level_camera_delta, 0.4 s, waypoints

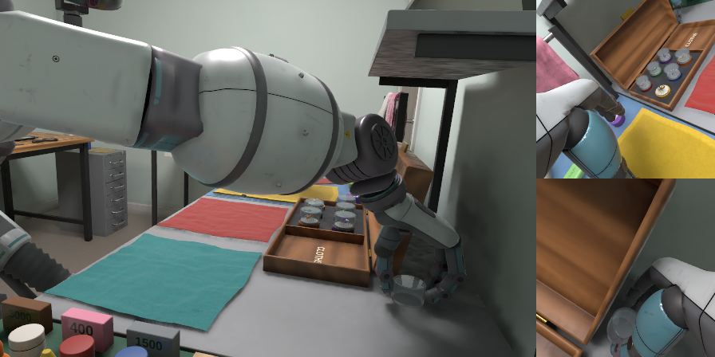R 242 279 544, 1 98 17, 100 0 -9, 42, tips 21 25 153, 30 89 155, 6 87 154. L 88 130 1217, 0 100 0, -74 0 68, 119, tips 22 14 152, 30 -130 154, 6 -130 154. Camera 1096, 1 22 98, 100 -6 0

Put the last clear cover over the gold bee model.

R401453501499497500485t501509499i500493499m500498499 L500500500
